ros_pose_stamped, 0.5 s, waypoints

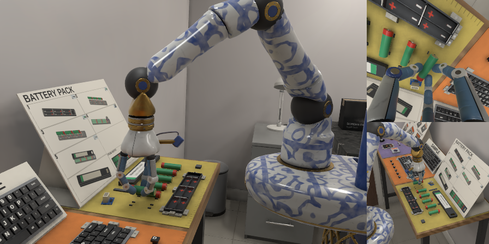R 481 273 47, 1 0 -100, 10 99 0, 21, tips 0 -21 147, 14 10 146, -14 10 146. Camera 256 968 378, 17 -96 -22, -98 -18 3
pose: {position: {x: 0.4808, y: 0.2734, z: 0.0474}, orientation: {x: 0.050, y: 0.999, z: 0.000, w: 0.005}}
gripper: {position: 0.0208}
thumb: {thumb_x: 0.0000, thumb_y: -0.0205, thumb_z: 0.1466}
index: {index_x: 0.0144, index_y: 0.0097, index_z: 0.1457}
middle: {middle_x: -0.0144, middle_y: 0.0096, middle_z: 0.1456}

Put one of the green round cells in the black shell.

pose: {position: {x: 0.4449, y: 0.2610, z: 0.0629}, orientation: {x: 0.433, y: 0.901, z: -0.014, w: 0.033}}
gripper: {position: 0.0060}
thumb: {thumb_x: 0.0000, thumb_y: -0.0150, thumb_z: 0.1447}
index: {index_x: 0.0130, index_y: 0.0070, index_z: 0.1445}
middle: {middle_x: -0.0121, middle_y: 0.0064, middle_z: 0.1444}
